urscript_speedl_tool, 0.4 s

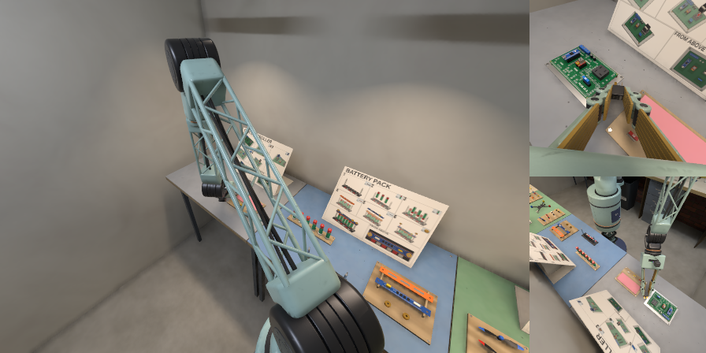R -200 801 881, 4 71 71, 100 0 -6, 26. Base. Camera 833, 0 62 79, 100 0 0

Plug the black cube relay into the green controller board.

speedl(in_tool([0.016, 0.002, -0.014, -0.07, -0.07, 0.18]), a=5)
rq_move(255)
set_base([0.000, 0.000, 0.000])
